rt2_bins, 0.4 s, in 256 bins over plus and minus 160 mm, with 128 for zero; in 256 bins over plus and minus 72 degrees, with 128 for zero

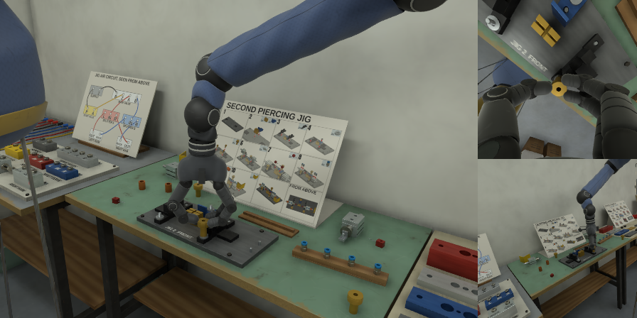R 461 -305 59, -1 0 -100, 33 -94 0, 16, tips 0 -20 157, 15 16 160, -15 22 160. Base. Camera -317 -604 521, 91 25 -34, 27 -96 2

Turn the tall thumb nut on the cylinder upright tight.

0 129 128 129 128 128 59 254 128 132 125 128 123 126 128 123 126 128 128 128
